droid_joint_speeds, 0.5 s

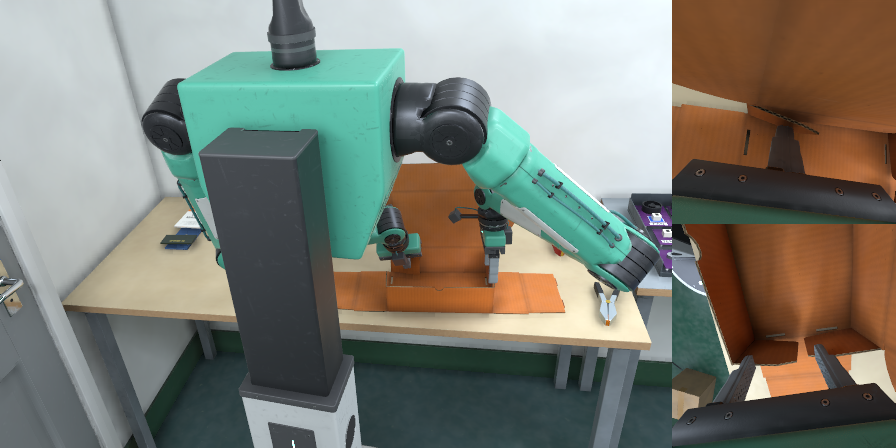R joints 10 47 -38 111 45 -91 -59, 411 -310 91, -7 -2 -100, 98 17 -7, 76. L joints 19 6 -68 91 -6 -77 78, 461 -86 50, 50 -9 -86, 10 -98 16, 0. Torso joints 825. Base. Camera -790 -344 925, 82 29 -50, 29 -95 -9

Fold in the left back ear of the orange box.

[0.00, 0.00, 0.00, 0.00, 0.00, 0.00, 0.00, 0.31, -0.01, -0.01, -0.01, 0.02, -0.04, -0.05, 0.01, 1.00, 0.000, 0.000, 0.000, 0.000]
